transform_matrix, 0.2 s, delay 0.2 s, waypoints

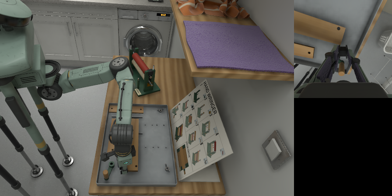R 463 -454 73, 0 -1 -100, -4 -100 1, 24. Base. Camera 371 -829 890, 29 64 -71, 93 -35 7
matrix: 0.999 -0.042 -0.004 0.463 -0.042 -0.999 -0.005 -0.454 -0.004 0.005 -1.000 0.073; gripper: 0.024
base: 0.000 0.000 0.000

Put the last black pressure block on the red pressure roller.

matrix: 0.999 -0.035 0.000 0.478 -0.035 -0.999 0.001 -0.415 0.000 -0.001 -1.000 0.095; gripper: 0.001
base: 0.000 0.000 0.001
